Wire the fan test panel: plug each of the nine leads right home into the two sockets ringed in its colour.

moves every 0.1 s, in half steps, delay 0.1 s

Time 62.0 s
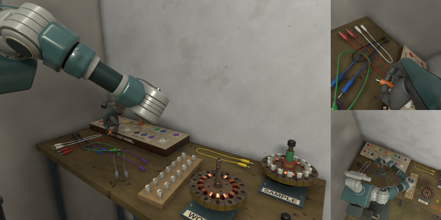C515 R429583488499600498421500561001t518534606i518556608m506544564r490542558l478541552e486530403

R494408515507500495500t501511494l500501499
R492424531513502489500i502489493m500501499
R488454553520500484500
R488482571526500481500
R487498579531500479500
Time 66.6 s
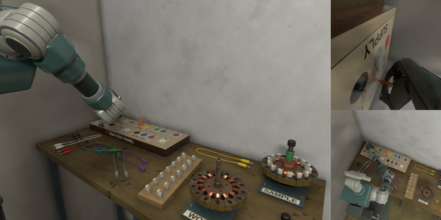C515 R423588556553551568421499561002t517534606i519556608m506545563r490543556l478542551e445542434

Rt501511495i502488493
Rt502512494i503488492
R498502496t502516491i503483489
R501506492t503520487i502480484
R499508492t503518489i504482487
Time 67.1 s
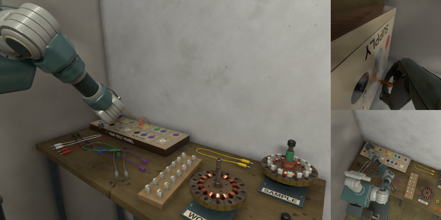C515 R423588556552551568421499561001t517535606i518556609m506545563r490543556l478542551e445542434

R501514494t503520488i504480485
R501518494t504522486i505478483
R503522492t505524484i506476480
R503524492t505524484
R503522492
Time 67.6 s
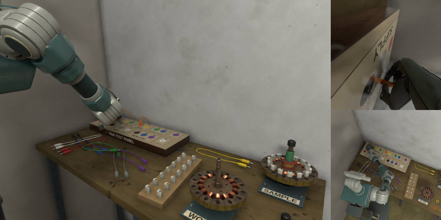C515 R423590556552550569421498561001t517535606i518557609m506545563r490543556l478542551e443543433

R503524492
Rt504524483i506476481
R503518492
R501510494
R500504496
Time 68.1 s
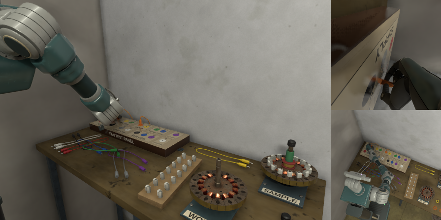C515 R423590556552551569421498561001t516536606i518557609m506545563r490543556l478542551e443543434

R498498496
R498496496
R498498498
hold
hold
Rt503517490i504482488
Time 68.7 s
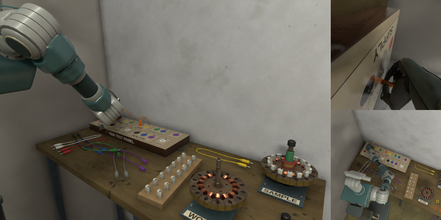C515 R423590556552551568421499561001t516536606i518557610m506545563r490543556l478542551e444543434

Rt501504498i501495498
Rt500499500i500501500
Rt500498500i500502500
R500500498t500498500i500502500
Rt500497500i500502500
Rt500494500i499507499m500499503r500499502l500499501
Rt501494500i499509498m500499506r500499504l501498505
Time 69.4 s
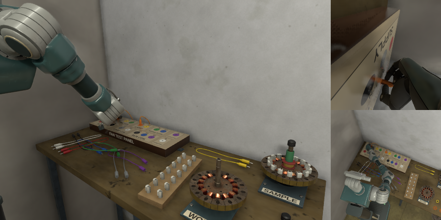C515 R423590555553551568421499561007t516531606i518561609m506545563r490542557l478542551e444543433

Rt501496500i499506498l500499503
Rt501499500i500501499m500500506r500499506l501498503
Rm500500505l501498503
R496498498m500499505r500499505
R493498493r500500502l500500502
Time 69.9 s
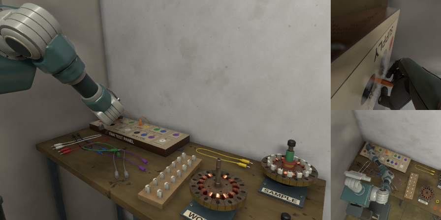C515 R423590555553551568421499561012t517528606i517566608m506544573r490541564l479538557e444543433

R486496482r500500502l500500501e511502493
R481484474498500502500l500500501e519502490
R483460476496500504500l500500501e531492495
R484440480491500507500
R489426487489500509500l500501501
